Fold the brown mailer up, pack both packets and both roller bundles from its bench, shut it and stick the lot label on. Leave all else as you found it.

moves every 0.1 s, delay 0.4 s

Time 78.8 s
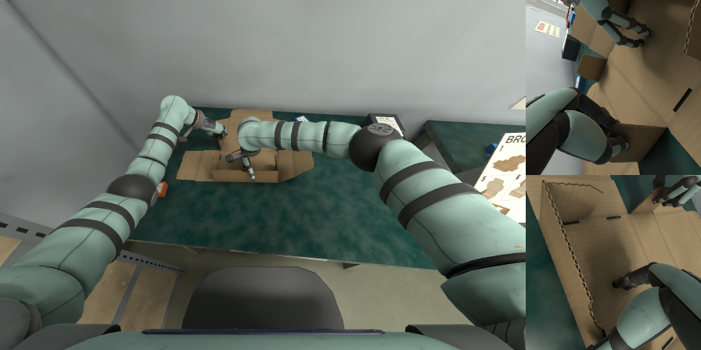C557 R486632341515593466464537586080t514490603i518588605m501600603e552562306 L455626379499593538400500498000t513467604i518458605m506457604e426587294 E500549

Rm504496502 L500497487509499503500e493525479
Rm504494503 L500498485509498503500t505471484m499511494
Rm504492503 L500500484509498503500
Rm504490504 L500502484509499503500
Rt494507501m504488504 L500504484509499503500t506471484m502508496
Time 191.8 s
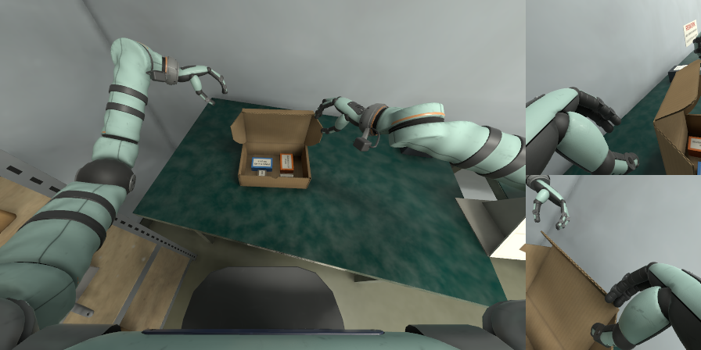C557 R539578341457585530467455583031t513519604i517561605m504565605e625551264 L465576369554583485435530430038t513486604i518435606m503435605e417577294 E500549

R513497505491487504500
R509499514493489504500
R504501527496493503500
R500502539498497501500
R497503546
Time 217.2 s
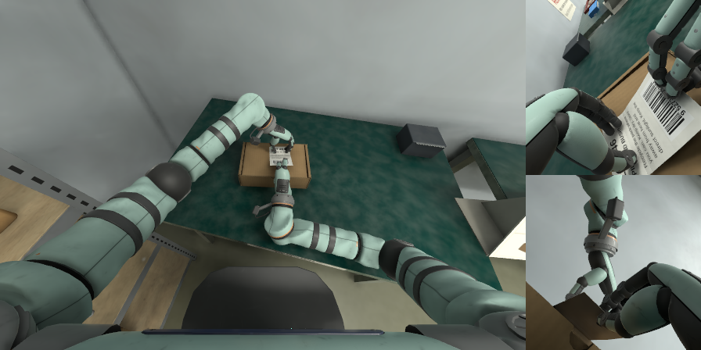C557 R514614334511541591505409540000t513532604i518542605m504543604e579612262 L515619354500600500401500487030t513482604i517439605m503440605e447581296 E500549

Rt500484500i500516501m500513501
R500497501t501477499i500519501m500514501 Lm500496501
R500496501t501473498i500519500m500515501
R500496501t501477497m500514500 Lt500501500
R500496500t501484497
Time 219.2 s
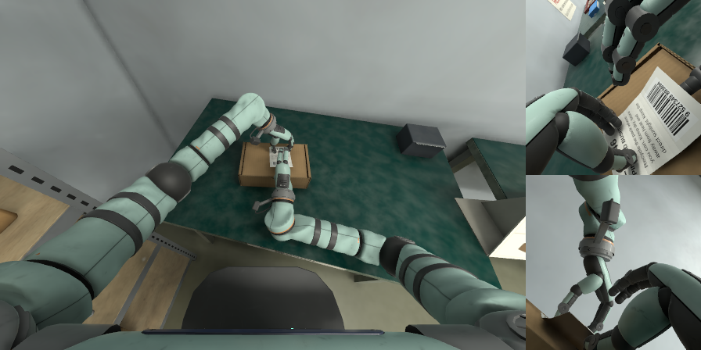C557 R514610335511541591505409540054t513506605i518573605m504572605e580611263 L515619354500600500401500487030t513482605i517439605m503440605e447581296 E500549

R529482488e529492491
R531481489e530489490
R523485491e523491492
R510492495
Lm500494502
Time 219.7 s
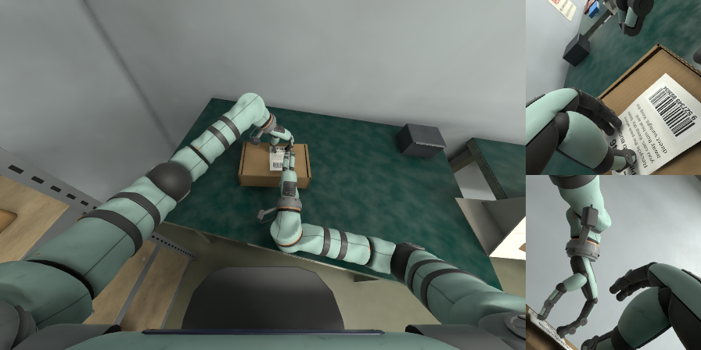C557 R519607327510541591505409541061t513502605i518577605m504576605e586611260 L515618353500600500401500487030t512481605i517439605m503439605e447581296 E500549

hold
R500499500 Lt501501499
L499503496
L499503491
L499502487
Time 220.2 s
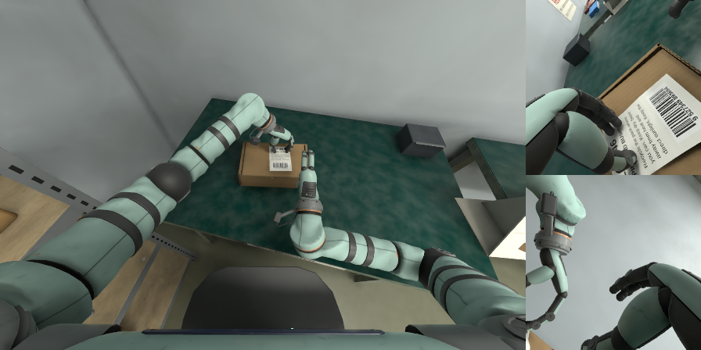C557 R528601324510541591505409541062t513502605i518577605m504577605e595608256 L515619354500600501401500487030t512482605i517439605m503440605e447581296 E500549

L498502486t500499501
L498502486i501501500m501496501
L498503486m501498501
L499503486t501495499i500504499m501503499
L498502487t501489498i500508499m501507499
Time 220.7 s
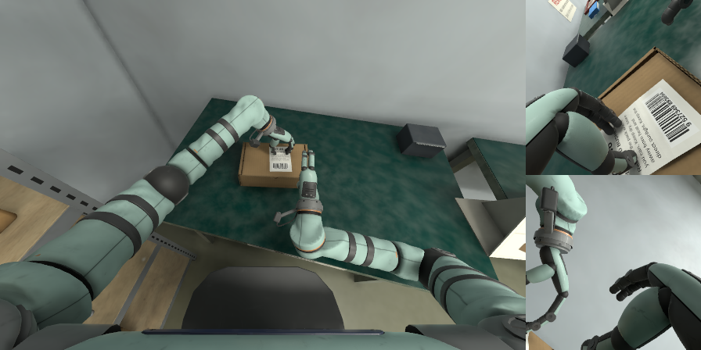C557 R528601323511541591505409540062t513502605i518577605m504577605e595608256 L515619350501600501401501487033t513483604i517439605m503437606e443584294 E500549

L498501487t500501500i500499500m500503500
L498501486m500502501
L498501486m500499501
L499501487
L499502487t500502500
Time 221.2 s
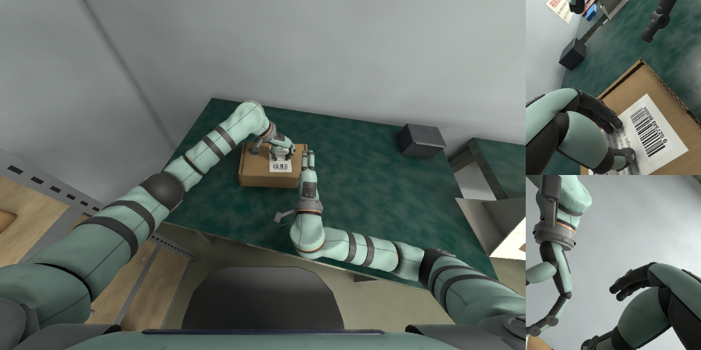C557 R528601323511541591505409540062t513502605i518577605m504577605e595608256 L514619344500600501401500487025t513478604i518443605m503438605e440588293 E500549

L498502487
L498502489
Lm500498500
Lm500497501
hold
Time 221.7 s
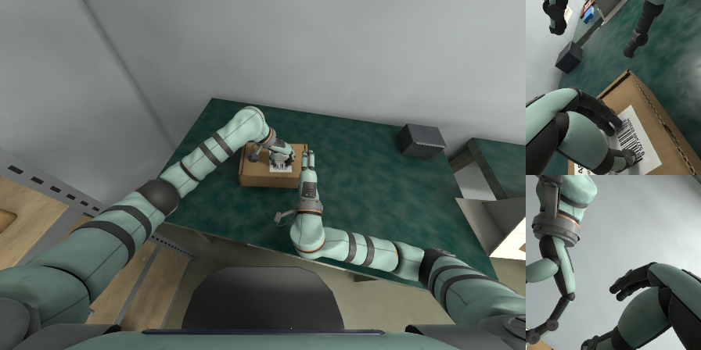C557 R528601323511541591505409540062t513502605i518577605m504577605e595608256 L514619338500600501401500487029t512482604i518439605m503441605e437591291 E500549

hold
R509497504494500495500t500505500i500494500m500494500 L499492498t501508500i500493500m501490501
R518494509488500491500t500511500i500488500m500489500 L498482498t502516500i500486500m501483501
R522493511486500489500t500511500i500488500m500488500 L494475500t501515500i500485500m500484500
R521493510486499489500t500510500i500489500m500489500e520479509 L488472500t500509500i500491500m500492499
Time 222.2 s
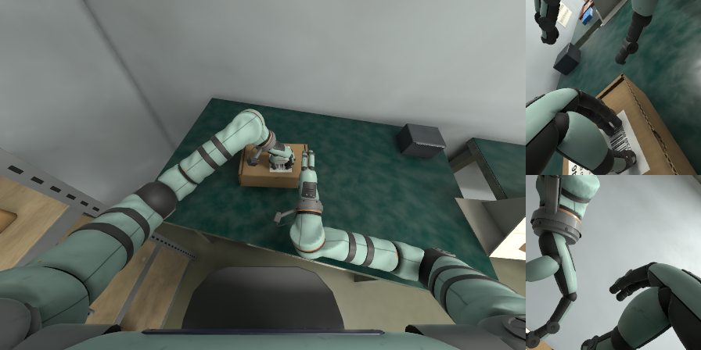C557 R528601323511541591505409540062t513502605i518577605m504577605e595608256 L514619335500600500401500487030t512482604i518439605m503440605e436592290 E500549

R521493510486499489500t500503500i500495500m500495500e519478510 L481469499
R521493510485500489500t500503500i500496500m500496500e517478509 L475468500m500501500
R520493510485500489500t500503500 L472466501
R520493510486500489500i500498500 L473468501
R520494510486500489500t501513497i500491498m500495498 L483480499
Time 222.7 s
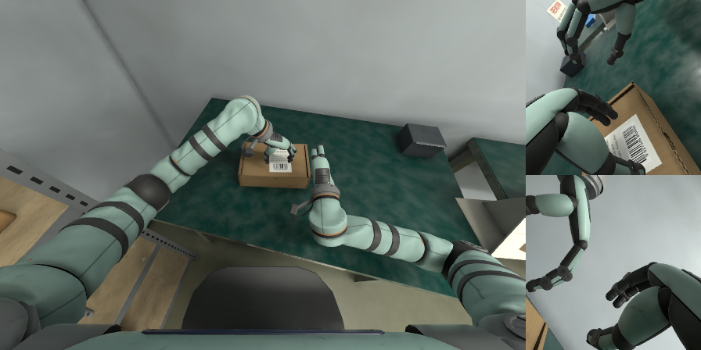C557 R538599328518557580489420560036t513514605i518563605m504563605e603600258 L510608335500600500401500487061t513497604i518424605m504423605e433587292 E500549

R521494510486500489500t500502500i501500500m499500500
R521494511486500489500i500502500m500501500e511474511
R521494511486500489500t499495501
R521494510485500489500
R520494510485499489500 L499499499
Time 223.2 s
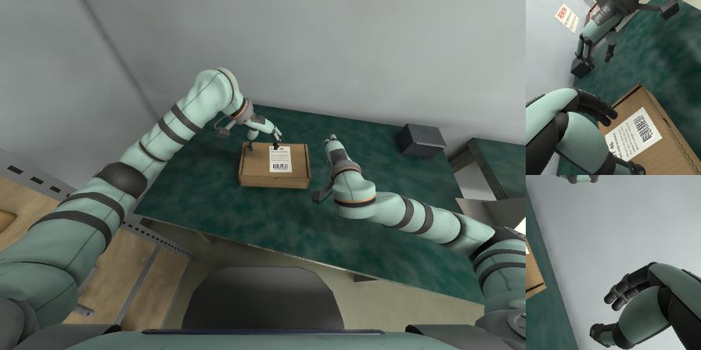C557 R551597334532572562474444578023t513522604i518556604m504558605e612588263 L499595336500600500401500487061t513497604i518424605m504424605e422580295 E500549

R520495511486499489500
R520495511486500489500
R520494510485500489500
R520494510485500489500
R520495510486500489500
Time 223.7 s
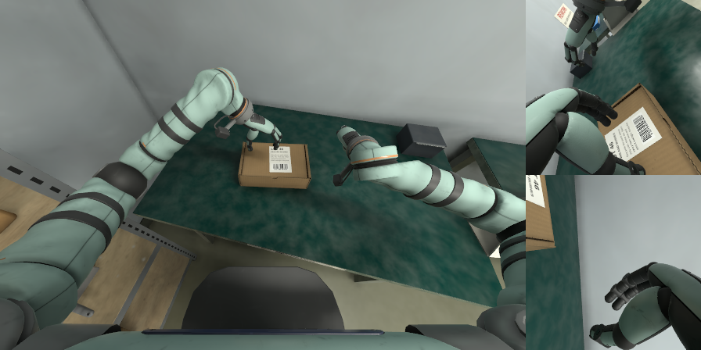C557 R564595340549577540463476590030t513518605i518560605m504561605e617573268 L499595336500600500401500487061t513497604i518424605m504424605e422580295 E500549

R520495510486500489500
R520495511486500489500
R520495511486499489500
R520495510486499489500
R520494510486499489500
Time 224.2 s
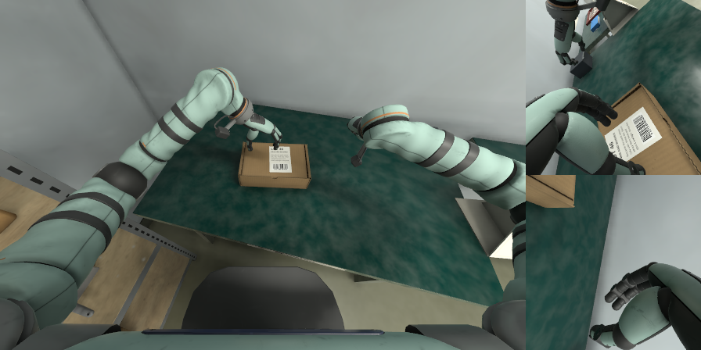C557 R575593345564574521462507592030t513518605i518560605m504561605e617565273 L499595336500600500401500487061t513497604i518424605m504424605e422580295 E500549

R520495510486500488500
R519496509488500489500
R511496505493500494500
hold
R499498498500500499500
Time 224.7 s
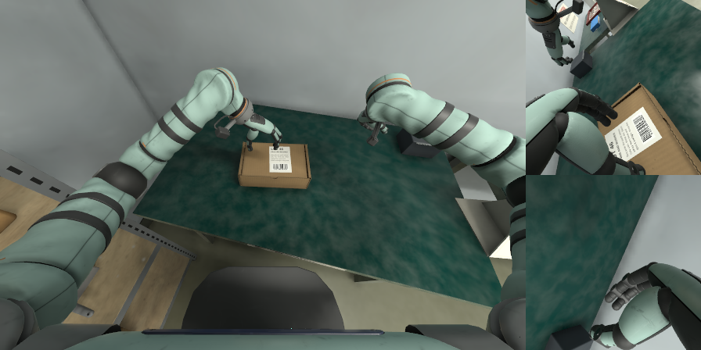C557 R588591352580561501466543584030t513518605i518560605m504561605e612559280 L499595336500600500401500487061t513497604i518424605m504424605e422580295 E500549

hold
R499498499
hold
hold
hold
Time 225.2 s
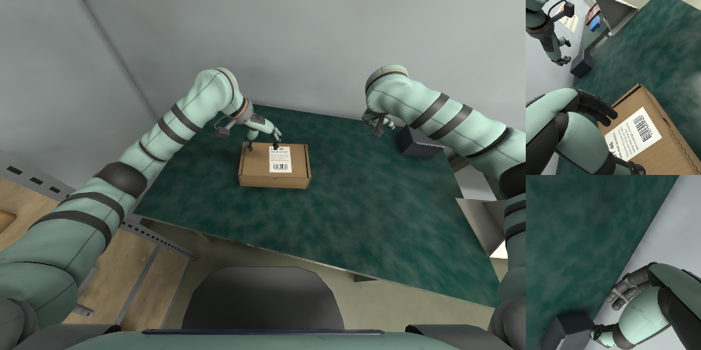C557 R592590353583556497469550581030t513518605i518560605m504561605e611558282 L499595335500600500401500487061t513497604i518424605m504424605e422580295 E500549

R498498499 L498498499
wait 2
L499499499
hold
B500500496
B500500486
B500500471
B500500457
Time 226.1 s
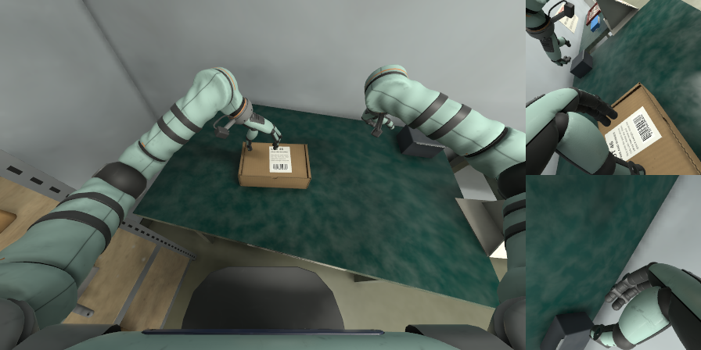C557 R591590353583556497469550581030t513518605i518560605m504561605e611558282 L498595336500600500401500487061t513497604i518424605m504424605e422580295 E500549

B500500445
B500500436
B500500431
B500500430
B500500433
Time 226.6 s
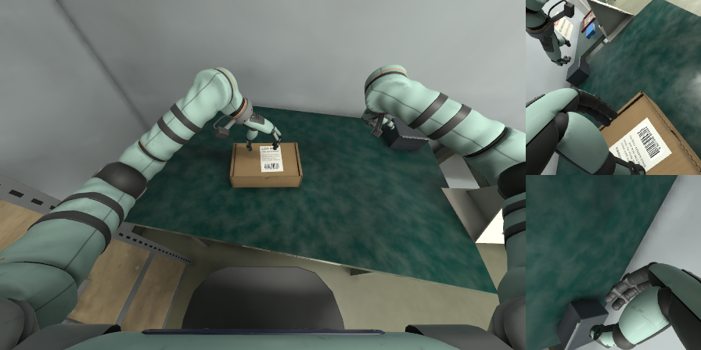C557 R591590353583555497469550581030t513518605i518560605m504561605e611558282 L498595336500600500401500487061t513497604i518424605m504424605e422580294 E500549

B500500439
B500500449
B500500461
B500500476
hold
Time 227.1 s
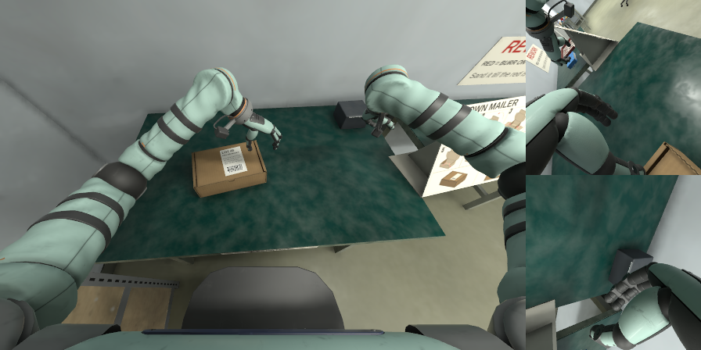C557 R591590353583556497469550581030t513518605i518560605m504561605e611558282 L498595336500600500401500487061t513497604i518424605m504424605e422579295 E500549

hold
hold
hold
hold
R511507499 L481498496500496500500
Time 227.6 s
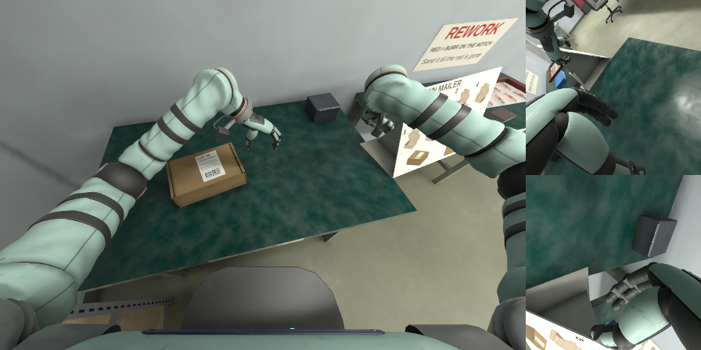C557 R591590353583556497469550581030t513518605i518560605m504561605e610558282 L498595336500600500401500487061t513497604i518424605m504424605e421579295 E500549

R523515499 L462498493500493500500
R527517499500499500500 L455499492500492500500
R526517499 L455498492500491500500
R526518500 L455498493500491500500e467503479
R525517500 L459499493500492500500e472503480
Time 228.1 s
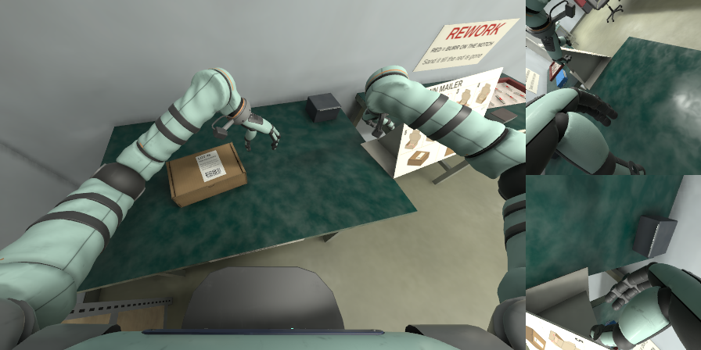C557 R593592353583556497469550581030t513518605i518560605m504561605e611559281 L495595335500600500401500485061t513497604i518424605m504424605e419580293 E500549

R516510499 L475499495
L491499498
hold
hold
hold
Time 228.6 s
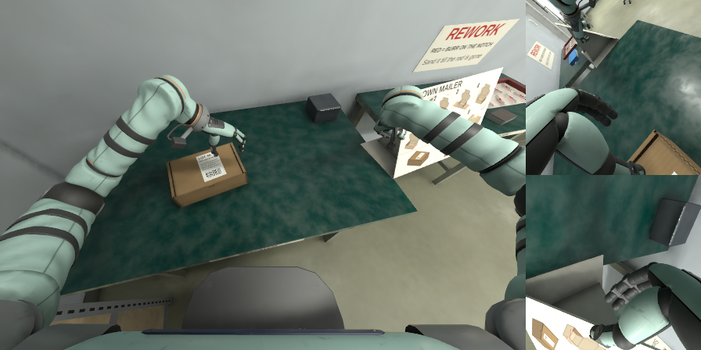C557 R609603354583556498469550581030t513518605i518560605m504561605e617562274 L470595331500600500405500468061t513497604i518424605m504424605e398581282 E500549

hold
hold
R500497498
hold
hold
hold
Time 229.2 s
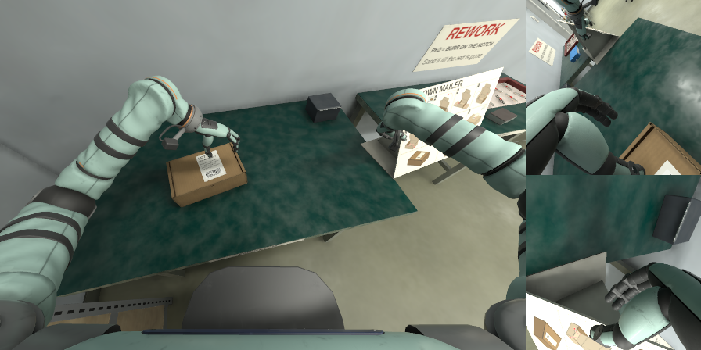C557 R610603354583556498468550581030t513518605i518560605m504561605e617562274 L470595331500600500405500469061t513497604i518424605m504424605e398581282 E500549

R507504499t500506500i500496500m500495500 L481499496500496500500
R515509498 L465499494500493500500
R518510498t500506500m500495500 L474498495500495500500
R517510498t500505500i500496500m500495500 L491498497
R511506499t500504500i500496500m500495500
R504502499t500504500i500496500m500495500
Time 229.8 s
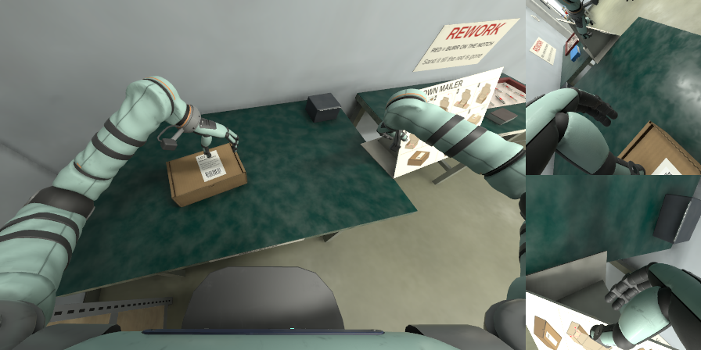C557 R612605354583556498468550581026t513520605i518559605m504558605e618562272 L464595330500600500406500465061t513497604i518424605m504424605e392581277 E500549

Rt500505500i500496500m500495500
Rt500505500i500496500m500495500
Rt500505500i500496500m500495500
Rt500505500i500496500m500495500
Rt500505500i500496500m500495500
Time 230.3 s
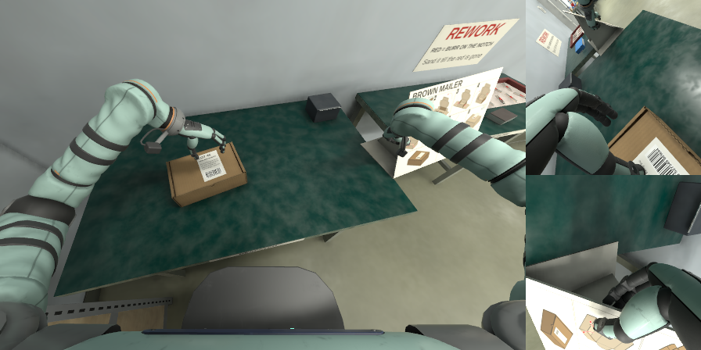C557 R618609354583556498468550581013t513527605i518553605m504552605e619563270 L460595330500600500407500462061t513497604i518424605m504424605e391580276 E500549

Ri500496500m500500499
R500498499t500500499i500495500m500500499
Rt500500499i500495500
Rt501509498i500497499m500496499
R501499499t502520493i499492495m500493497
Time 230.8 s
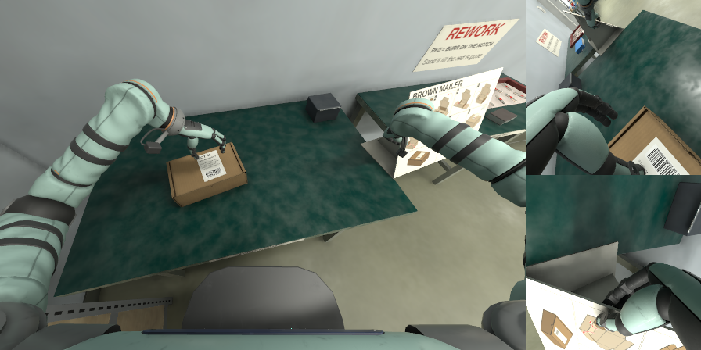C557 R618609354583556498468550581001t513533605i518548605m504546606e619563270 L460595330500600500407500462061t513497604i518424605m504424605e391580276 E500549

Rt503529487i499486492m500491496
Rt503529485i499485491m501490495
Rt504527486i500484492
hold
R496498498
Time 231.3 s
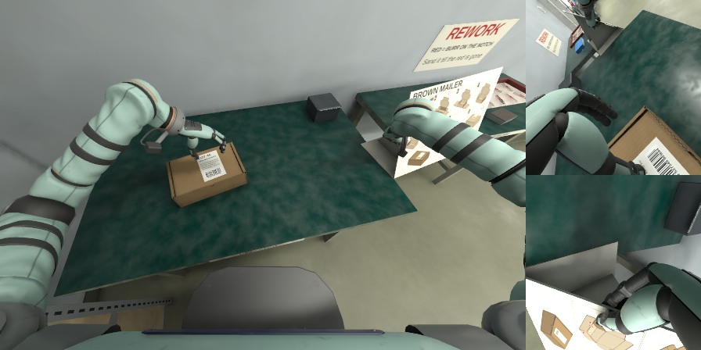C557 R618609354583556498468550581000t513534605i517545605m503545605e620563270 L460595330500600500407500462061t513497604i518424605m504424605e391580276 E500549

R490498495
R485498493
R483498492
R479498490
R475498488
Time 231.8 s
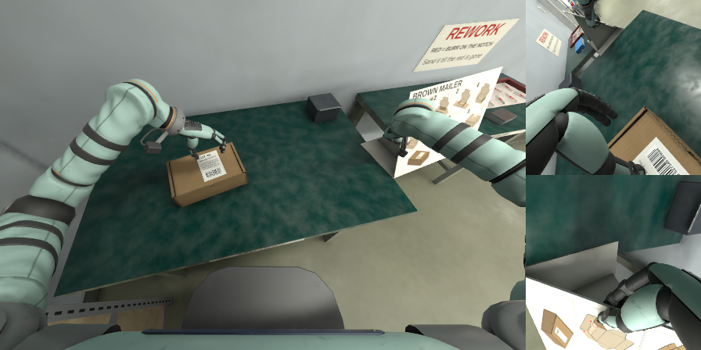C557 R618608353583556498469550581000t513535605i518545605m505545605e619563270 L460595330500600500407500462061t513497604i518424605m504424605e391580276 E500549

R471498487
R467499485
R465499484500500500500
R464499484
R464499484i499485493m499489494
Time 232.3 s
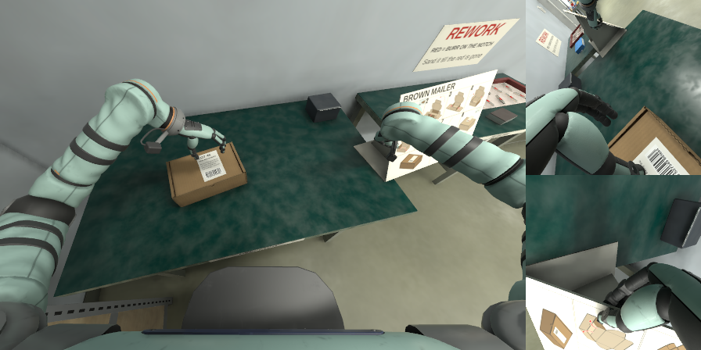C557 R608608349583556498468550581000t513535605i518545605m505545605e619564271 L460595330500600500407500462061t513497604i518424605m504424605e391580276 E500549

R465499484
R465499484
R464498485i502484492
R464498484
R465498484
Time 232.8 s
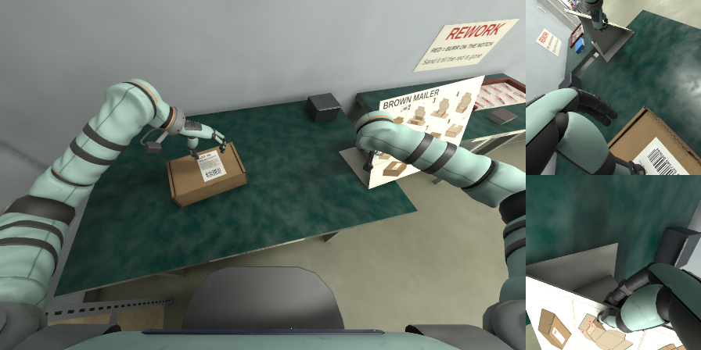C557 R587608340583556499468550581000t513535605i515545605m506545605e614568276 L460595330500600500407500462061t513497604i518424605m504424605e391580276 E500549

R465499484
R464499484e479491521
R464499484e478478525
R465499484e475473526
R465499484i500485493m498488494e472472526
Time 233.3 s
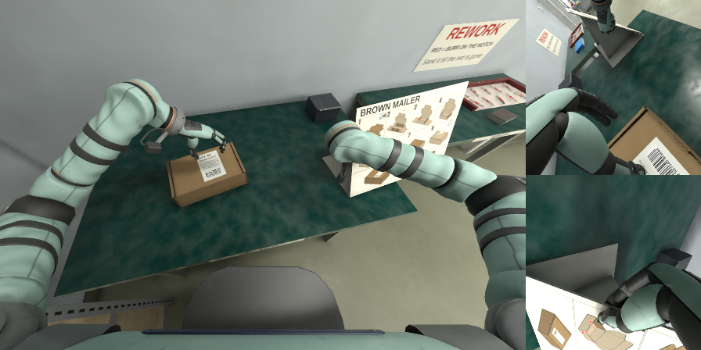C557 R568608332583556499468550581000t513535605i516545605m506545605e604571284 L460595330500600500407500462061t513497604i518424605m504424605e391580276 E500549

R465499484e468471525
R465499484e465476521
R465499484e463482517
R465499483e461483514
R465499483e460485512
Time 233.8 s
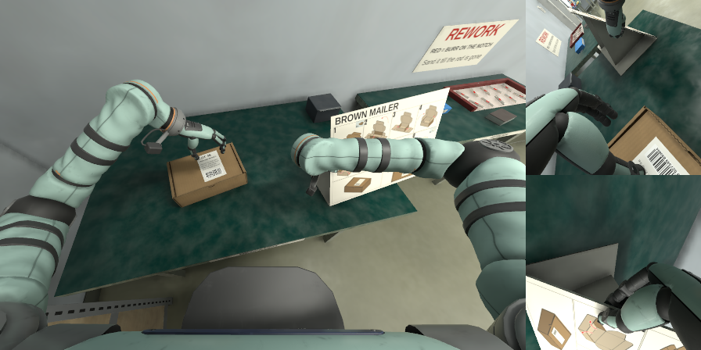C557 R551609324583555499468550581000t513535605i517545605m506545605e593560295 L460595330500600500407500462061t513497604i518424605m504424605e391580276 E500549

R468499485
R472499488
R477499490 L501498499
R482499491
R485499492
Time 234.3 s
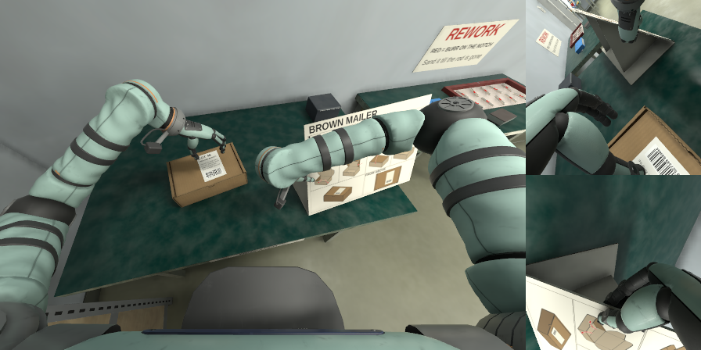C557 R532609316583555498469550581000t513535605i518545605m505545605e572548304 L460595330500600500407500462061t513497604i518424605m504424605e391580276 E500549

R486499493
R489499494
hold
hold
hold
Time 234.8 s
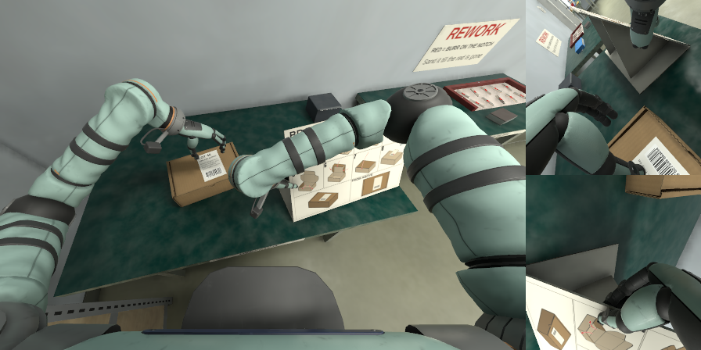C557 R519608310583555498469550581000t513535605i518545605m505545605e556544306 L460595330500600500407500462061t513497604i518424605m504424605e391580276 E500549

Rt502514495i500493497m499494497
Rt499500500i500499500m500499500
Rt500499500i500501500m500501500
Rt500499500i500502500m501502500
Rt500499499i500502499m501502499
Rt500498500i500503500m501503500
Rt501491499i500509500m500508500
Rt501486499i500514501m499513500
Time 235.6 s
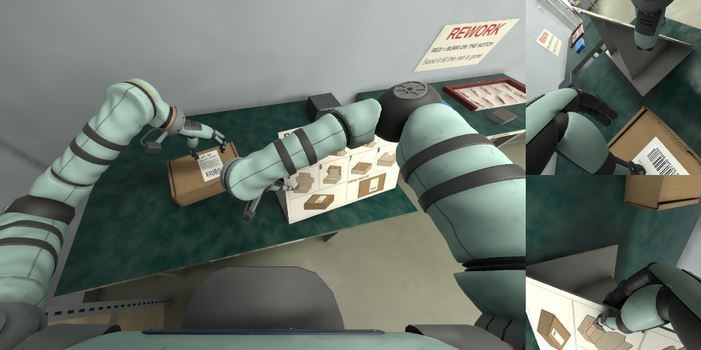C557 R517609309583555498469550581001t512532605i518546605m505546606e555543306 L460595330500600500407500462061t513497604i518424605m504424605e391580276 E500549

Rt500483500i500518501m499513500
Rt500484500i500516500m499515500
Rt500490500i500509500
Rm499507500
hold
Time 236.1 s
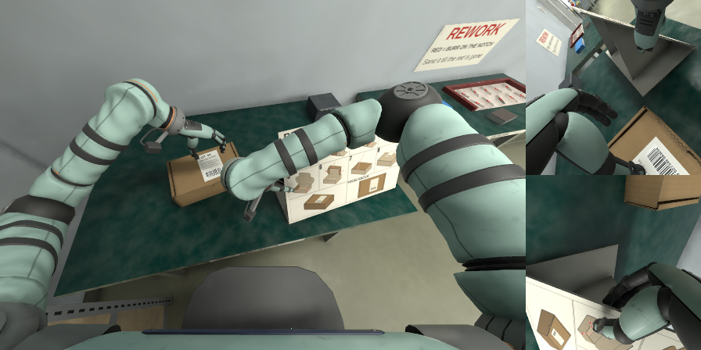C557 R517609309583556498468550581021t513523604i518557605m505556605e555544306 L460595330500600500407500462061t513497604i518424605m504424605e391580276 E500549

Rt500499500
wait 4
R496496499e498503500
R488490499e490499499
R482486499
R480485499
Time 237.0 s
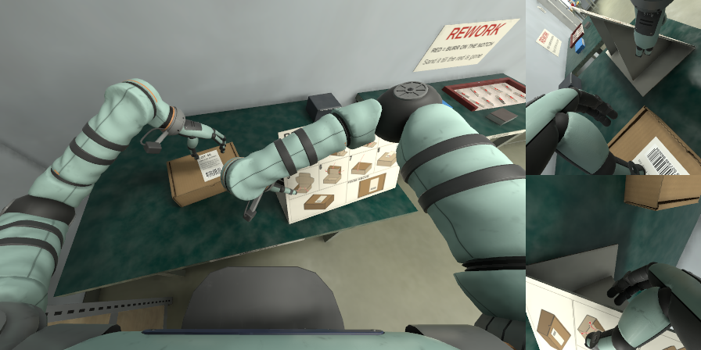C557 R517609309583556498468550581046t513510604i518569606m504569605e555544306 L460595330500600500407500462061t513497604i518424605m504424605e391580276 E500549

R479484499
R479482500
R477478500
R474474500e477486494
R479477499e483491495
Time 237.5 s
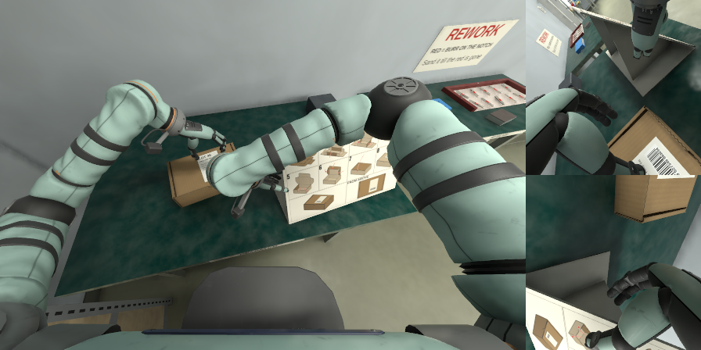C557 R508603310583555498469550581046t513510604i518569606m504569605e547539305 L460595330500600500407500462061t513497604i518424605m504424605e391580276 E500549

R490488499
hold
hold
hold
hold
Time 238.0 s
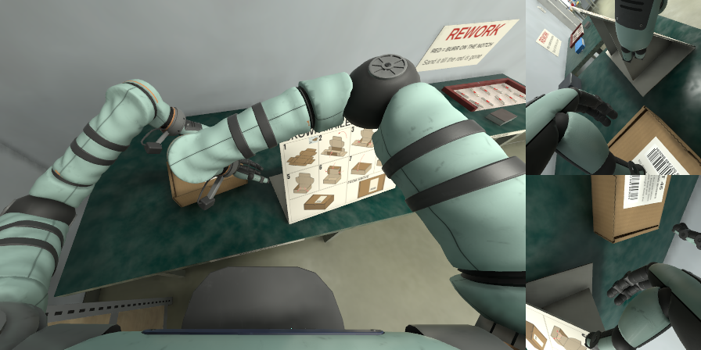C557 R497593310583555498469550581046t513510604i518569606m504569605e538533303 L460595330500600500407500462061t513497604i518424605m504424605e392580276 E500549

hold
R502499499
hold
hold
hold
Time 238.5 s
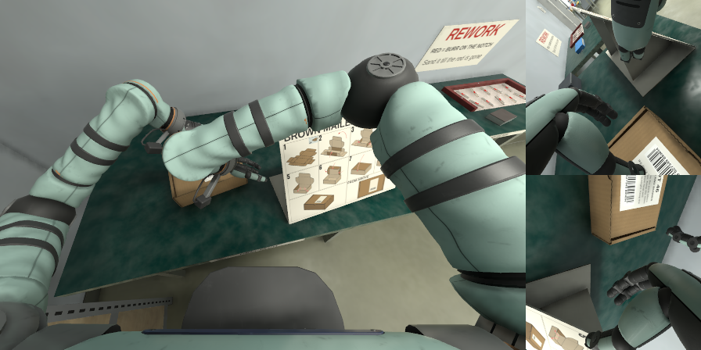C557 R496593310583556498468550581046t513510604i518569606m504569605e537533302 L460595330500600500407500462061t513497604i518424605m504424605e391580276 E500549

hold
hold
hold
hold
hold
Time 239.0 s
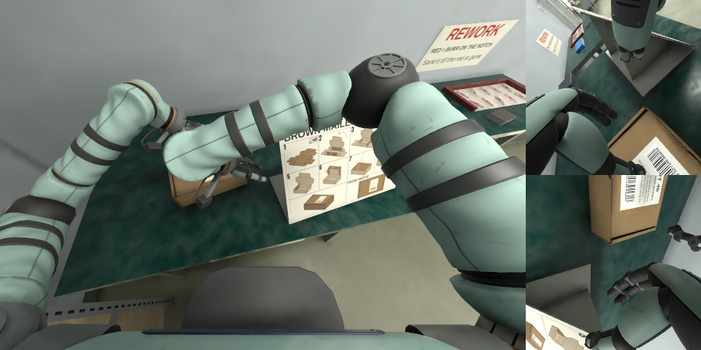C557 R496593310583556498468550581046t513510604i518569606m504569605e537533303 L460595330500600500407500462061t513497604i518424605m504424605e391580276 E500549

hold
hold
hold
hold
hold
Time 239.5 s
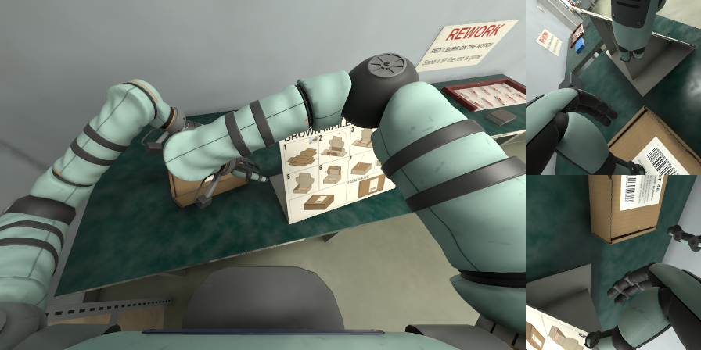C557 R496593310583556498468550581046t513510604i518569606m504569605e537533303 L460595330500600500407500462061t513497604i518424605m504424605e391580276 E500549

done
